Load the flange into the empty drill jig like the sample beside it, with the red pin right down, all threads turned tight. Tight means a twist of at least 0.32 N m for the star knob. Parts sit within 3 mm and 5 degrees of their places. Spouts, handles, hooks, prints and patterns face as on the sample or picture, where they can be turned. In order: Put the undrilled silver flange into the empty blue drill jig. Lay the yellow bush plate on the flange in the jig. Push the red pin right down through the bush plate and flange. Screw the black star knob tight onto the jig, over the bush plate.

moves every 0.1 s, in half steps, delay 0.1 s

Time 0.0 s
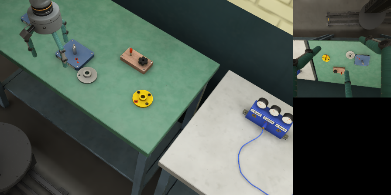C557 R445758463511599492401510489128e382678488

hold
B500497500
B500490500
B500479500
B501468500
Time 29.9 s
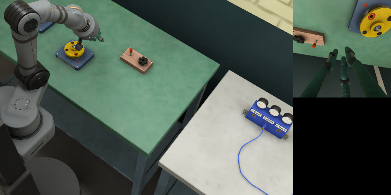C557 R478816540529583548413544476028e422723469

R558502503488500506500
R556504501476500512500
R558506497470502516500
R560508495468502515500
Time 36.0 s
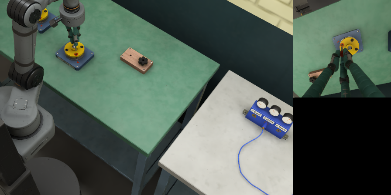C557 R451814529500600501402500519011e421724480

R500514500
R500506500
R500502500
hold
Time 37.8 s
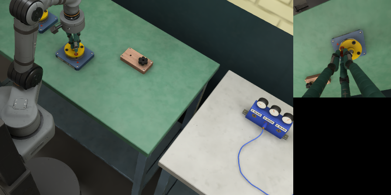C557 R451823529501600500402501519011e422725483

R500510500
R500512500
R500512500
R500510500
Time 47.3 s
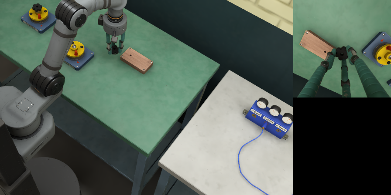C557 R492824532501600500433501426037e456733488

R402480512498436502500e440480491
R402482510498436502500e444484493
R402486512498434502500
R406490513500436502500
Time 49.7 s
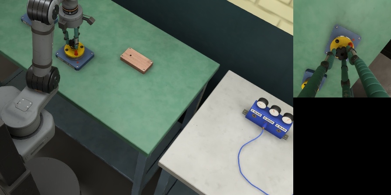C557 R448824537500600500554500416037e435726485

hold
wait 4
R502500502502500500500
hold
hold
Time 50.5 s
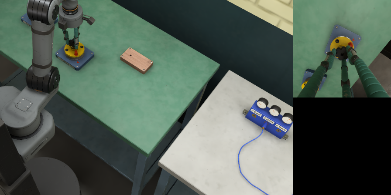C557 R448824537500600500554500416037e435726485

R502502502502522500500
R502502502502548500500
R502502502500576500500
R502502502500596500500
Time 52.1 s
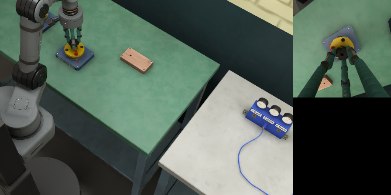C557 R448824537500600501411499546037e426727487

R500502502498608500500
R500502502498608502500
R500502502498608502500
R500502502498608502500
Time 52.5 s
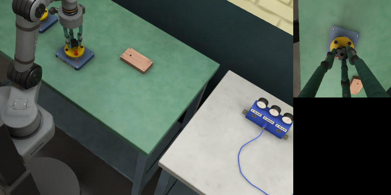C557 R448824537500600501472499596037e423727488

R500502502498608502500
R500502502498608502500
R500502502498608502500
R500502502498608502500
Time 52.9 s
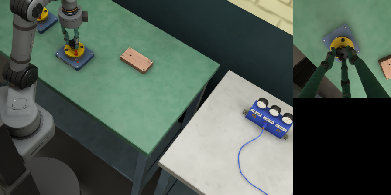C557 R448824537501600501549499587037e420728489

R500502502500608502500
R500502502500608502500
R500502502500608502500
R500502502500604502500
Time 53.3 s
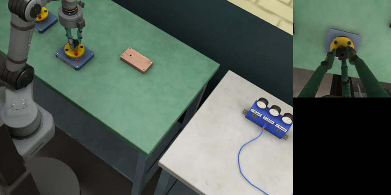C557 R448824537501600500597499525037e419729490

R500502500500586502500
R500502500500558502516
R500502500500510502500
R500502500500464502500
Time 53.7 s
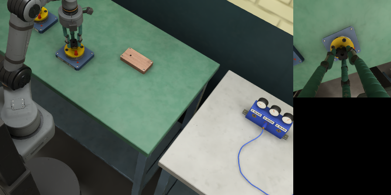C557 R448824537500600500596500472039e418730491

R500500502500424502500
R500500502502400500500
R500500500502392500500
R500500498500390500500
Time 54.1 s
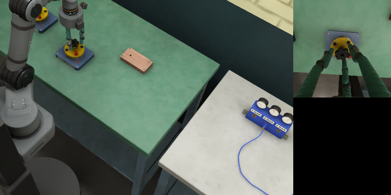C557 R448825537500600501595500530053e419729491

R500500500500390502500
R500500500500390502500
R500500500502390500500
R500500500502390500500
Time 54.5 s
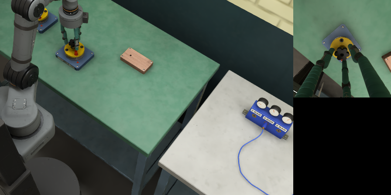C557 R448824537500600500543500590053e421728490

R500500500500390502500e506500500
R500500500500392502500
R500500500500392500500
R500500500500390500500
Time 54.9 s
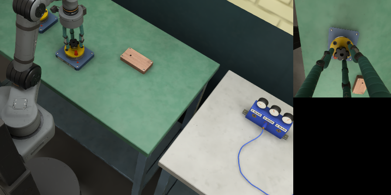C557 R448825537500600501463499593053e423728489

R500500500500390500500
R500500500500390502500
R500500500500390502500
R500500500500390502500
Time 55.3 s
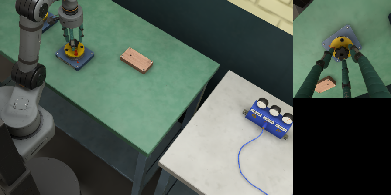C557 R448824537500600500407500536053e425727488

R500500500502390500500
R500500500502392500500
R500500500500392500500
R500500500500390502500
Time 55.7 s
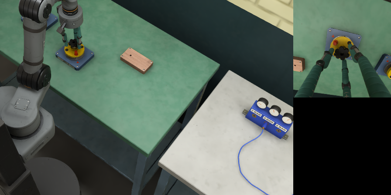C557 R448824537500600501410501456053e428726487

R500500500500390502500
R500500500500392500500
R500500500500392500500
R500500500500390500500
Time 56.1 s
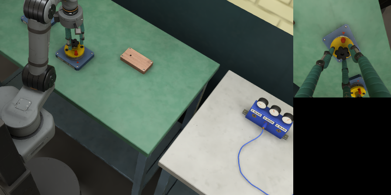C557 R448824537500600501471501404053e432726486

R502500500500390502500
R502500500500394502500
R500500500500414500500
R500500500502438500475e500498498
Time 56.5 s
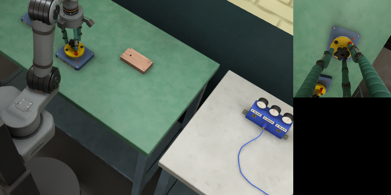C557 R448825537500600500548500412053e435727485

R500500500502462500500
R500500500500482500500
R500500500
hold
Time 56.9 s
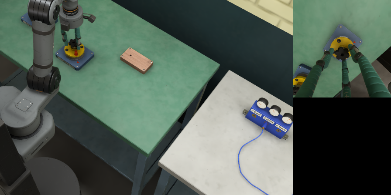C557 R448825537500600500568500427053e435726485

R500500500500500500500
hold
hold
hold
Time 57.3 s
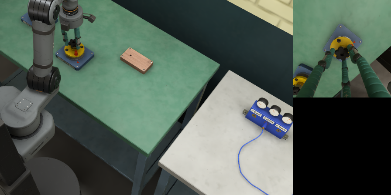C557 R448825537500600500568501427047e435726485

R502500500500522500500
R502500502500550500500
R502500502500578500500
R502500502500600500500
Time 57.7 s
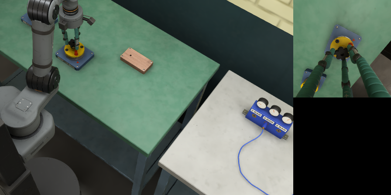C557 R448825537499600500548501412046e435726485

R502500502500610500500
R502500502500612500500
R502500502498610500500
R500500502498612500500
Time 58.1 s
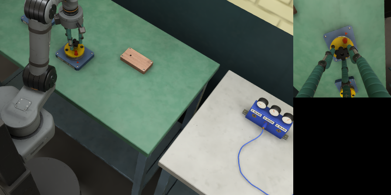C557 R448825537499600501471501404046e433726486

R500500502498612500500
R500500502498612500500
R502500502498612500500
R502500502498612500500e480504510
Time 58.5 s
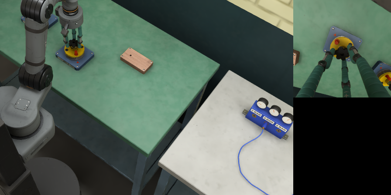C557 R448825537500600501410500457046e430726486

R500500502498610500500
R500500502498612500500
R500500502498612500500
R500500502498612502500
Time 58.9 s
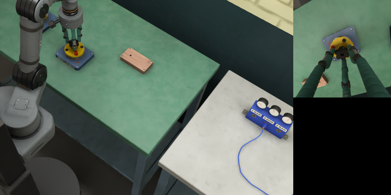C557 R448825537500600501407500537046e426727488

R500500502498612502500
R500500502498612502500
R500500502498612502500
R500500502498612502500
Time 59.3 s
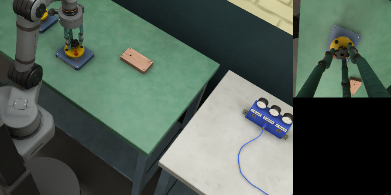C557 R448825537500600501464499593046e423727489

R500500502498612502500
R500500502498612502500
R500500502500612502500
R500500502500612502500
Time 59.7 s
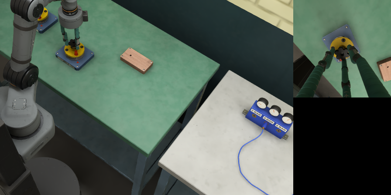C557 R448825537501600501544499590046e421728490

R500500500500612502500
R500500500500612502500
R500500500500610502500
R500500500500606502500
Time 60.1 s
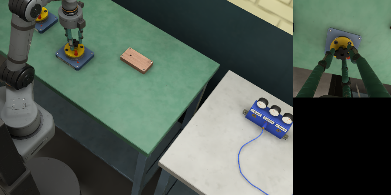C557 R448825537501600501596499528046e419729490

R500500500500588502500
R500500500500560502510
R500500500500512502507
R500500500500464502500
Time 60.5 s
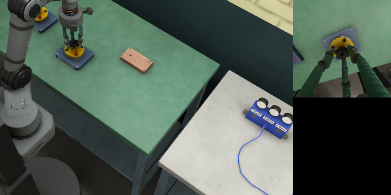C557 R448825537500600500596500473049e418730491

R500500502500424500500
R500500500502402500500
R500500500502392502500
R500500500500390502500
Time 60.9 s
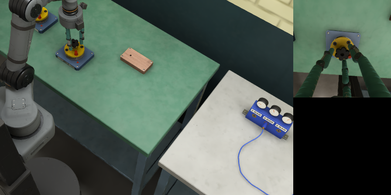C557 R448825537500600501595500531053e419729491

R500500500500390500500
R500500500500392500500
R500500500502392500500e504498498
R500500500502390502500
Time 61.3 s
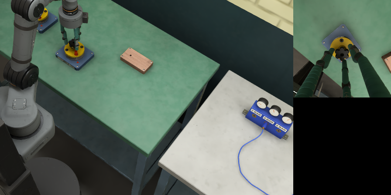C557 R448825537500600500542500591053e421728490

R500500500500390500500
R502500500500392500500
R500500500500392500500
R500500500500392502500
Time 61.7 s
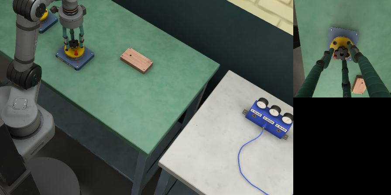C557 R448825537500600500462500593053e423727489

R500500500500390502500
R500500500500390502500
R500500500502392500500
R500500500502392500500
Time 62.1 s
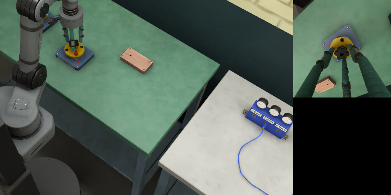C557 R448825537500600500406500535053e426727488

R500500500500390500500
R500500500500392502500
R500500500500392502500
R502500498500390500500
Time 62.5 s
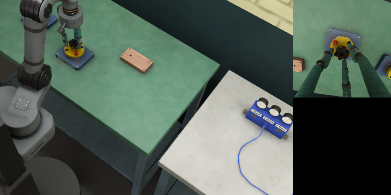C557 R448825537500600501410500456053e429726487

R500500498500390500500e508500498
R500500500500392500500
R500500502500392500500
R502500500500392500500
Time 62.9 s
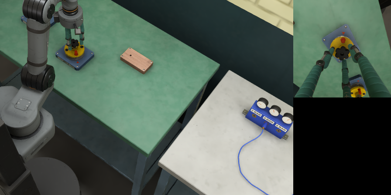C557 R448825537500600501471501404053e431726486

R500500500500392502500
R500500500500394502500
R500500500500414500500
R500500500502436500475
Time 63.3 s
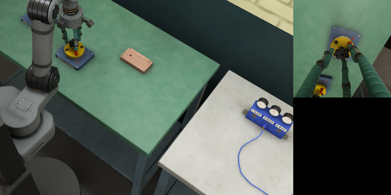C557 R448825537500600500547500412053e435727485

R500500500502462500500
R500500500500484500500
hold
R502500502500498500500
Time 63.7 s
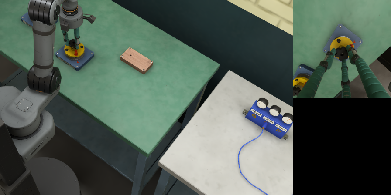C557 R448825537500600501567500426040e436727485

hold
hold
R502500502500524500500
R502500502500552500500
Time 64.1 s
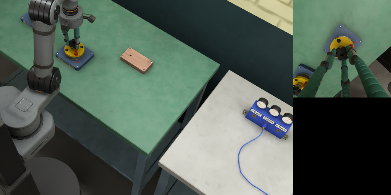C557 R448825537500600500567500425038e436727485

R502500502500578500500
R502500502500600500500
R502500502500610500500
R502500502500610500500e480500508
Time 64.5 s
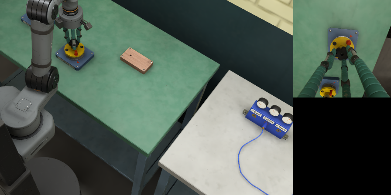C557 R448825537500600501511501401037e434727485

R502500502500612500500
R502500502498612500500
R502500502498612500500
R502500502498612500500
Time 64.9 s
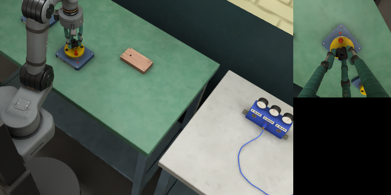C557 R448825537500600501435500424037e431726486

R502500502498612500500
R502500502498612500500
R502500502498612500500
R500500502498612500500
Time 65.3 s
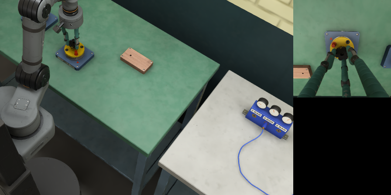C557 R448825537500600501400500497037e428727487

R500500502498612500500
R500500502498612500500
R500500502498612500500
R500500502498610502500
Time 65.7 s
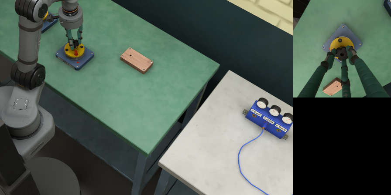C557 R448825537500600501430499571037e425727488

R500500502498610502500
R500500502498612502500
R500500502498614502500
R500500502498612502500
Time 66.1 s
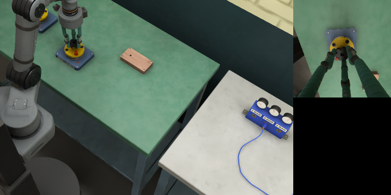C557 R448825537500600501504499600037e422727489

R500500502498612502500
R500500502498612502500
R500500502500612502500
R500500502500612502500
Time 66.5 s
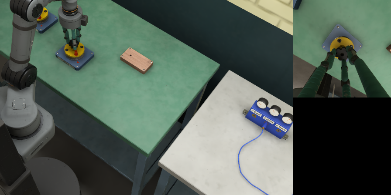C557 R448825537501600501576499565037e420728490

R500500502500612502500
R500500502500608502500
R500500502500588502500
R500500502500560502516
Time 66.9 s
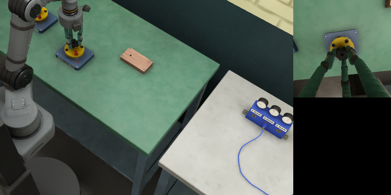C557 R448825537500600501600500491037e419729491

R500500502500512502500
R500500502500466502500
R500500500500428502500
R500500498500406500500
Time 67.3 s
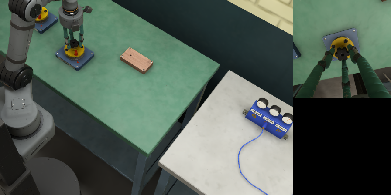C557 R448825537500600500600500493052e419729491

R500500498502396500500e502498498
R500500500502394500500
R500500500500392500500
R500500500500394500500
